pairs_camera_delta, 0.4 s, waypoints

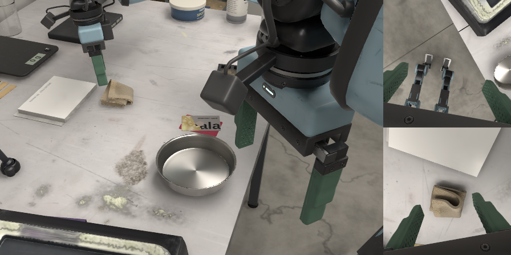R -207 -126 947, 11 84 54, -23 -51 83, 73. L 87 44 431, -1 78 63, -44 -56 70, 110. Camera 567, 1 -78 -63

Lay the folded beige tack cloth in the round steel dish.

R: position x=+3 y=-2 z=+0 rotation rx=+4.2 ry=+11.4 rz=+12.2 grip=+12 | L: position x=+0 y=+0 z=+0
